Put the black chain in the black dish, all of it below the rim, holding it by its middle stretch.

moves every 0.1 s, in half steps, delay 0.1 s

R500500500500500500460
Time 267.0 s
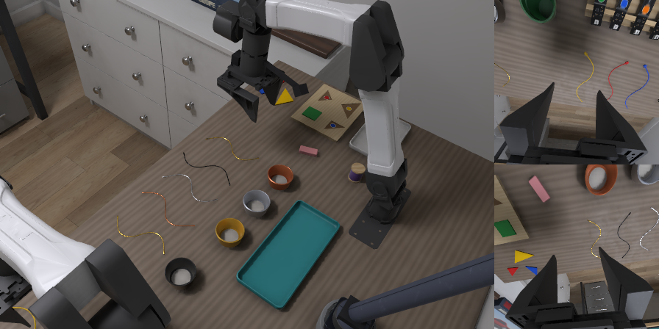C550 R521677438503600498441500419075 L433675319502600499441500419075

R489502493500494500460
R474508483500486500460
R452514472500474500473
R432522458500464498500
R419528452502458498500
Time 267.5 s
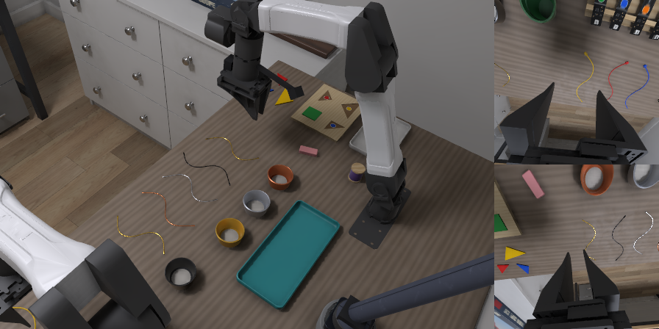C550 R516678435503600498449499414024 L433675319502600499441500419075

R417532448502456498500
R419538448502454500500
R419546448500454500500
R425556453500454500500
R432568458502454500500
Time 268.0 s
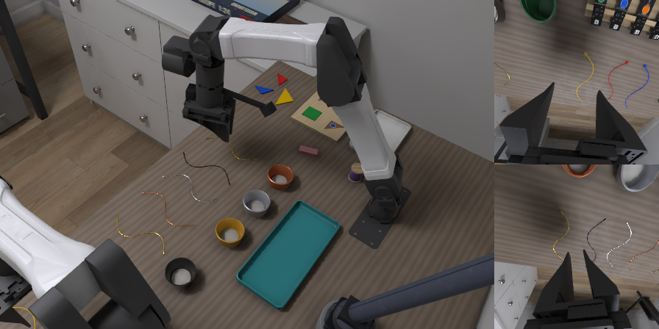C550 R499686424505600499480500402024 L433675319502600499441500419075

R450568470502460498500
R465558480502468498500
R481540490500480500500
hold
hold
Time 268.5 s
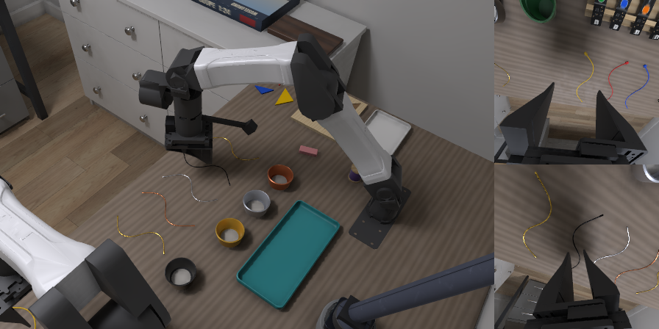C550 R490697419505600501504501400024 L433675319502600499441500419075

hold
R502510500
R500522502502496498500
R497532504502492500500
R495540509
R495540505
